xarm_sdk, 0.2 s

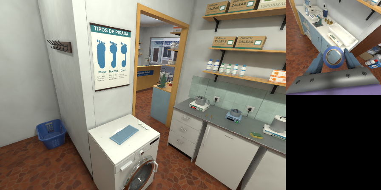R 463 -129 452, 54 -64 -55, -50 -77 40, 66. Base. Camera 3313 -1334 857, -68 63 -36, 66 75 7
arm.set_servo_cartesian([462.6, -128.8, 451.7, 144.1, -47.4, -5.1])
arm.set_gripper_position(599)
base.move(0.0, 0.0, 0.0)

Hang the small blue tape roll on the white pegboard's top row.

arm.set_servo_cartesian([463.5, -129.5, 451.4, 144.0, -47.4, -5.1])
arm.set_gripper_position(558)
base.move(44.2, 8.6, 0.2)
